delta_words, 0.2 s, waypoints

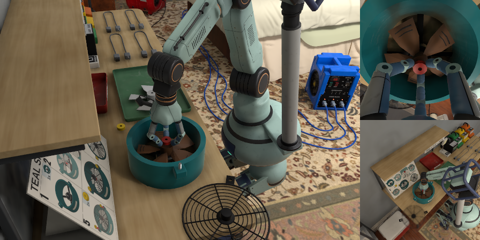R -35 680 761, -1 100 1, 83 0 56, 29, tips 0 -23 146, 19 11 146, -18 13 147. Base. Camera 772, 1 62 78, 100 -1 0

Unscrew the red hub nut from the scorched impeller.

R right 0 cw 24 open 16t500494500i507504499m490503499 B500500500
